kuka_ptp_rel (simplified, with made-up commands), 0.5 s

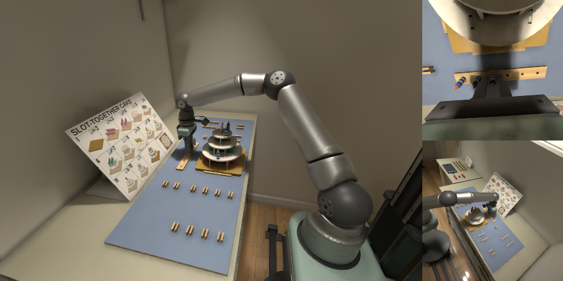R joints 61 50 55 80 -41 71 -2, 564 -293 39, 0 0 -100, 2 100 0, 24. Torso joints 420. Base. Camera 275 419 518, 22 -84 -50, -97 -23 -3

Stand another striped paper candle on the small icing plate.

PTP_REL {A1 -0.10, A2 0.45, A3 -0.55, A4 0.58, A5 -0.30, A6 -1.02, A7 0.20}
GRIP(7.7)
